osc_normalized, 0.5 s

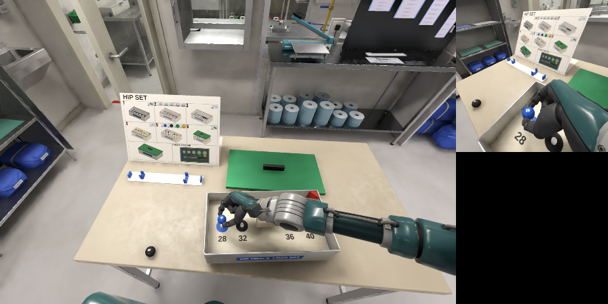R 352 128 118, -44 48 -76, 74 68 0, 13, tips 15 27 124, 16 64 125, 7 45 63, -10 43 56, -22 42 51. Base. Camera 127 25 692, 62 24 -74, 36 -93 0

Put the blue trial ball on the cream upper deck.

[0.005, -0.002, -0.181, 0.000, 0.000, 0.000, 1.00, 0.000, 0.000, 0.000, 0.000, 0.000, 0.000, 0.000, 0.000, 0.000, 0.000, 0.000, 0.000, 0.000, 0.000, 0.000, 0.000, 0.000, 0.000]
